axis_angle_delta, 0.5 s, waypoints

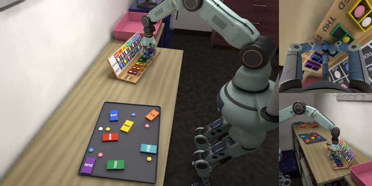R 524 -319 30, 1 0 -100, 100 -8 1, 17, tips 0 -17 132, 15 7 132, -14 8 133. Base. Camera 305 907 741, 17 -75 -64, -98 -22 0

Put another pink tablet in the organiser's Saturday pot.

position: -0.1 0.4 0.8; gripper: 2.3; thumb: 0.0 -0.2 0.0; index: 0.3 0.3 0.0; middle: -0.2 0.1 0.0
